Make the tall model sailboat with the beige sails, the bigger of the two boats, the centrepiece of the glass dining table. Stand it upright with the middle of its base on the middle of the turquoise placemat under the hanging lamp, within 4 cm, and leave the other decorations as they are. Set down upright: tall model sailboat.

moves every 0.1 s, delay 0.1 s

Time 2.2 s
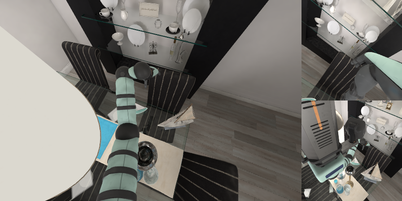C565 R497636352500600500536500593096t515488623i526605624m505606625r484606622l460602603e476610263

hold
R505498502500499499500t500501500i500499500r500498500l500499501
R513496504500499498500t500509502i500495501m500497500r500495500l501497502
R525493508499498497500t500501500i500499500m500498500r500499500l500499500
R535489511499496495500t500502501i500498501m500496500r500498500l500498501
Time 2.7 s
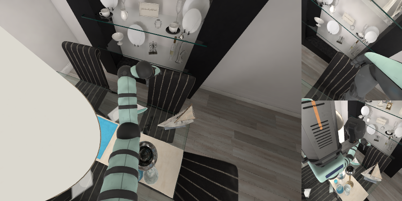C565 R501635353502600500534500594096t515493624i526602625m505605625r484603622l461600604e477610263

R543486513499494493500t500501500i500497500m500495500r500497500l500498501
R546486512498492492500t500511502i499493501m500498500r501494500l501497501
R548486511498490490500t500521503i499490502m500497501
R549486509498489489500t500501500i500500499m500497500r500499500
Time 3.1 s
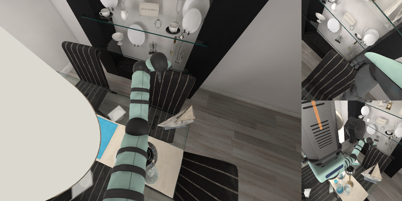C565 R520629359513599497524499597085t515499625i525597626m505601625r485599622l462594607e486605267

R546488507498487489500t500497498i500499499m500496500r500497500l500501500
R541489506498486489500m500496500r500497500l500501500
R534492504498486489500t500500499i500497500m500495500r500495500l500499500
R528493504498485489500t500502500i500497500r500496500
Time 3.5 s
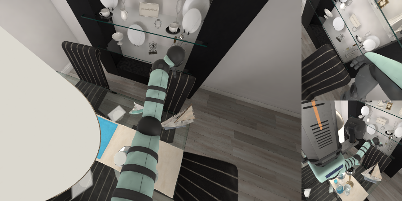C565 R540624362530595498505501600080t515500624i525595625m505596626r485595622l462593608e498602267

R523495503498485490500t500504500i500495500m500496500r500495500l500498501
R519496502499485490500t500506501i500498501m500499500r500495500l500499500
R515497501499485490500t501517500i499492501m500496500
R512498501498485490500t500501500i500497500m500497500l500499500
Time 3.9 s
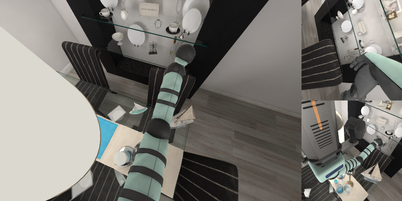C565 R550622364546589503482506598071t515505625i524590626m505592626r485589622l463588609e507602265

R510499501498485490500t500500499i500500499m500495500r500497500l501498500
R508500501499484491500i500500499m500495500r500497500l501497500
R506500500499484491500t500502500i500497500m500495500r500495500l501496500
R505500500498484492500t500503500i500495500m500496500
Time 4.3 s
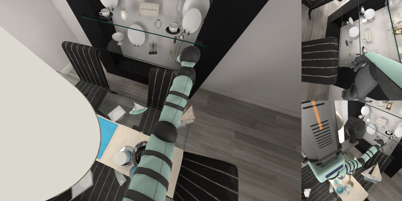C565 R555621364557581513461513591063t515509624i524587625m505586626r486586622l464585609e513602262

R503500500498485492500t500504500i500495500m500495500r500496500l501497500
R505499498499486493500t500501500i500499500m500499500
R502500498499487495500t500512499i500495500m500496499r500498500
R503500498499491496500t500501500i500498500m500499500
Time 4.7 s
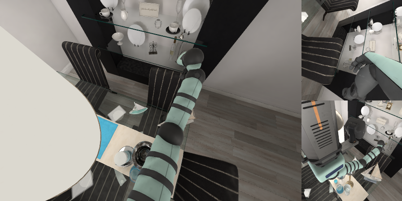C565 R557620364562574525443521580055t515512624i524582626m505582626r486581622l465581609e518601261

R500500499500495498500t500507500i500496500m500497500
R500500500500498500500t500496500i500501500m500501500
Ri500501500
Rm500501500
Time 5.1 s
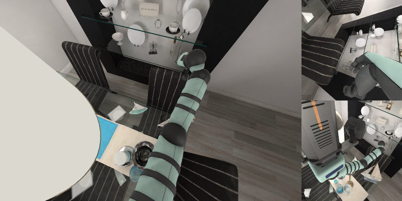C565 R557620364562573529439523576049t515516624i523580626m505580625r486581622l465581609e521600260

hold
B496500500
B487500500
R500501499 B475501500
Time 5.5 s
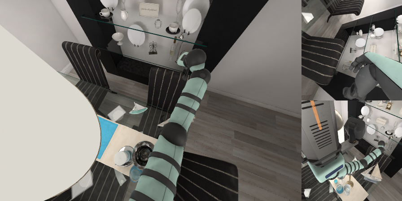C565 R557620364562573529439522576052t515514624i524580626m505581625r486581622l465581609e521600260

B463501500
B452501500
B444501500
B440502501
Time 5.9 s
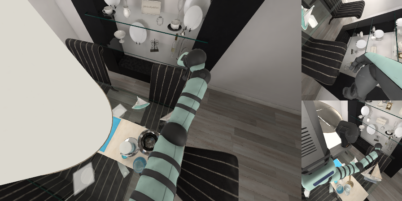C564 R559619359562573528439523576052t515514624i524580626m505581625r486581622l465581609e524598258

B438502501
B438502500
B440502500
B447501500
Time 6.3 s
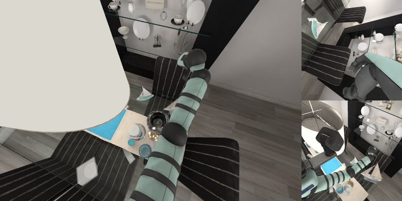C564 R557621362562573529439523576052t515514624i524580626m505581625r486581622l465581609e522600262

B455501500
B465501500
B476501500
B489500500
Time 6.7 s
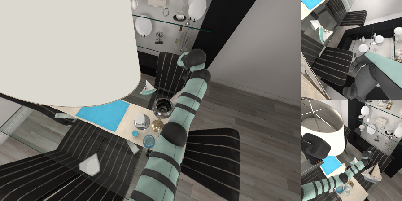C564 R560622367562573529438523576052t515514624i524580626m505581625r486581622l465581609e524601264

hold
hold
hold
hold
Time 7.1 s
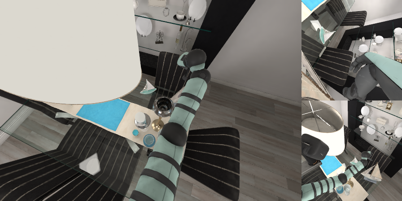C565 R561619363562573528440522577052t515514624i524580626m505581625r486581622l465581609e523599259

hold
R502503498503500500500
R505507495506501499500
R509513490510502499500
R512517487513503499500
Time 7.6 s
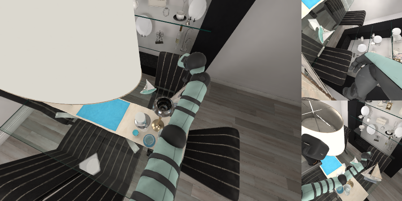C565 R562621362563571530440520578052t515514624i524580626m505581625r486581622l465581609e523603257

R516522480514504498500
R516522478514505498500
R513520482510504499500
R509516489506503499500
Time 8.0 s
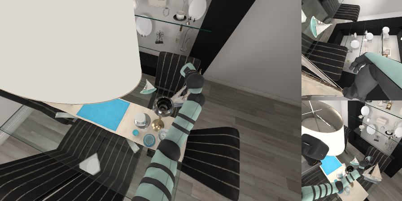C565 R568629354566563540445504584052t515514624i524580626m505581625r486581622l465581609e520619244

R505509496
hold
hold
hold
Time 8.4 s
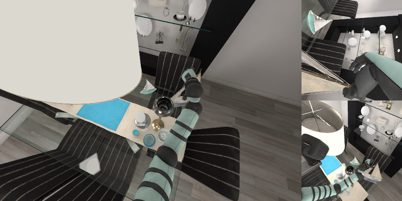C565 R570635352567560543446500584052t515514624i524580626m505581625r486581622l465581609e519626238

R504503501r500499500l500499500
R508507503t500502500i500498500m500498500r500498500l500498500
R514511506t500501500i500499500m500499500r500496500l501496500
R518514509t500510499i500495499m500498499r500495500l501495500
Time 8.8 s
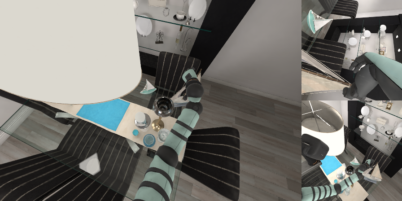C565 R573635352568560542448500585051t515514624i523580626m505580625r486580622l465580609e519623240

R520516511t500501500i500499500m500499500r500499500l500499500
R520517512501500500500t500502500i500496500m500496500r500497500l501497500
R520517512t500503501i500496501m500496501r500495500l501495500
R518516511t500504500i500495500m500495500
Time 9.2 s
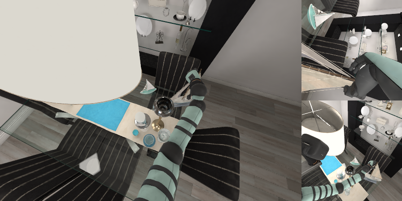C565 R581642357568560542448500585044t515518624i523577625m505578625r487576622l466577609e524618243

R514512509t500504500i499495500m500495500r500495500l501495500
R509508506t500504500i500495500m500495500
R504504503m500495500
Rt500508499i500495499m500498500r500499500
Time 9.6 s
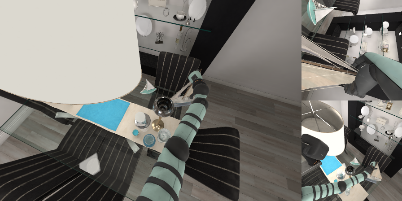C565 R588647361568560542448500585033t515523624i523570626m505571625r487570622l467570609e528611247

Rt501518495i499490497m500495498
Rt502521494i499488497m500494498r501494500l501494500
Rt503525490i499485495m500491497r501493500
Rt503523489i499485495m500491497r501493500l501493500
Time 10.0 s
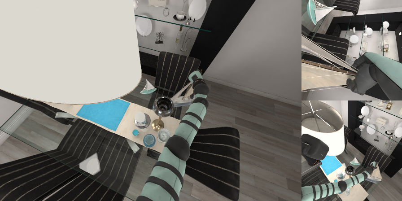C565 R588647361568560542448500585008t516540620i522560623m505565624r487567622l468568609e528610247

Rt501513495i499488496m500494499r500495500
Rt501513494i499485495m500496500l501497500
Rt501515492i499484493m500497499
R501499499t502519490i498481492m500493498r500498500l500498500
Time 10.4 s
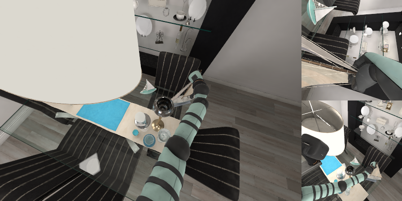C565 R588647361568560542448500585000t517546619i521558624m505558623r488560622l469561609e528610247

R501497499r500496500l501496500
R501495500
R500492501t502518491i499482493r500496500l501497500
R500488501t502521489i498480492m500493497
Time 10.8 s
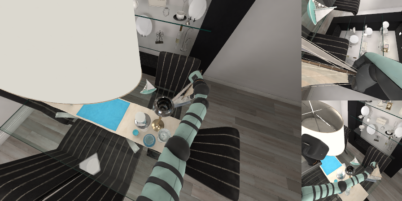C565 R587649361567560543446500584000t517546619i521557624m505557623r488556622l470557609e529613246

R500487501l500499500
R500487501t502523488i498480491m500491497r500494497l500498500
R500488500
R500490500
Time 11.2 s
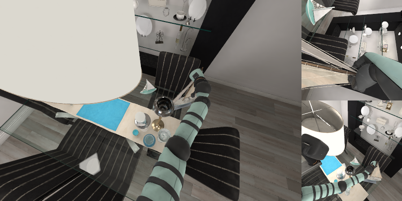C565 R587644361567560543446500584000t516545620i521556624m505556624r489554622l470555609e529613246

Rt503524487i498480491m500491496r500496498l500499500
hold
Rr500498499
hold
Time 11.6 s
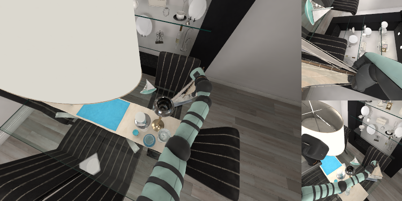C565 R587642361567560543446500584000t517545621i521556625m505556624r489553621l471554609e529612246

hold
R500498500
hold
hold
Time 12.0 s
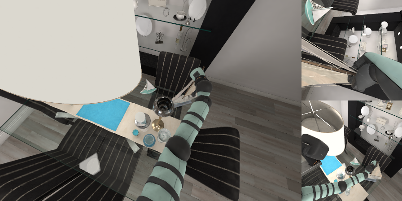C565 R587642361567560543446500584000t517545621i521556625m505556624r489553621l471554609e529612246

hold
Rm500491494r500498500
hold
hold
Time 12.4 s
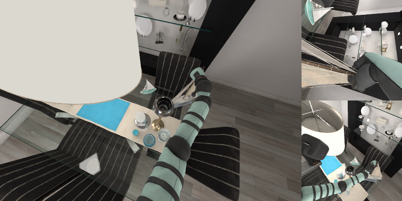C565 R587642361567560543446500584000t517545621i521556625m505556624r489554621l471554609e529612246

hold
hold
hold
hold
